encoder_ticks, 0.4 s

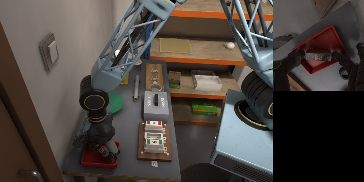R joints -32 31 3 116 -3 33 49, 538 330 42, 1 0 -100, 98 -20 1, 71, tips 0 -48 176, 30 103 172, 0 46 178, -30 107 170. Torso joints 485. Camera 244 669 676, 33 -71 -62, -89 -45 3
1683,2397,2083,3372,2014,2418,2601,71,0,-48,176,30,103,172,0,46,178,-30,107,170,485

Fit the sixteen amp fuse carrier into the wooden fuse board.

1694,2371,2087,3372,2015,2445,2584,77,0,-52,176,30,123,159,0,49,178,-30,122,160,485
